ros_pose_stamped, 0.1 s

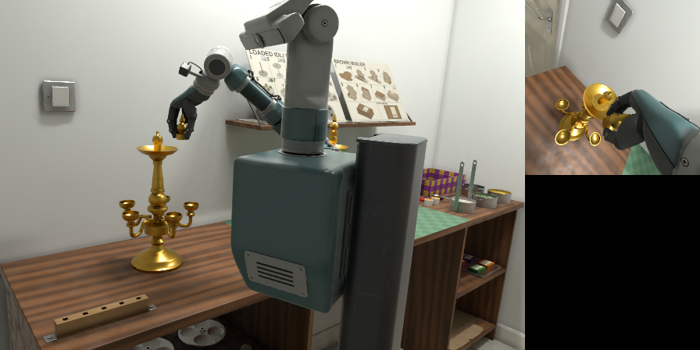R 538 -273 392, 1 3 -100, 100 -9 1, 22, tips 16 30 124, 24 67 125, 6 67 125, -10 42 56, -22 42 51. Base. Camera -235 632 534, 48 -85 -21, -86 -50 5
pose: {position: {x: 0.5384, y: -0.2727, z: 0.3924}, orientation: {x: -0.737, y: -0.676, z: -0.014, w: 0.006}}
gripper: {position: 0.0221}
thumb: {thumb_x: 0.0156, thumb_y: 0.0300, thumb_z: 0.1237}
index: {index_x: 0.0238, index_y: 0.0669, index_z: 0.1249}
middle: {middle_x: 0.0064, middle_y: 0.0673, middle_z: 0.1245}
ring: {ring_x: -0.0105, ring_y: 0.0424, ring_z: 0.0560}
little: {little_x: -0.0218, little_y: 0.0417, little_z: 0.0511}
base: {forward: 0.0000, left: 0.0000, turn_left: 0.000}

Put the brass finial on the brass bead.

pose: {position: {x: 0.5835, y: -0.2877, z: 0.4110}, orientation: {x: -0.719, y: -0.695, z: -0.015, w: 0.004}}
gripper: {position: 0.0072}
thumb: {thumb_x: 0.0174, thumb_y: 0.0495, thumb_z: 0.1170}
index: {index_x: 0.0222, index_y: 0.0562, index_z: 0.1220}
middle: {middle_x: 0.0061, middle_y: 0.0582, middle_z: 0.1213}
ring: {ring_x: -0.0107, ring_y: 0.0427, ring_z: 0.0557}
little: {little_x: -0.0212, little_y: 0.0411, little_z: 0.0517}
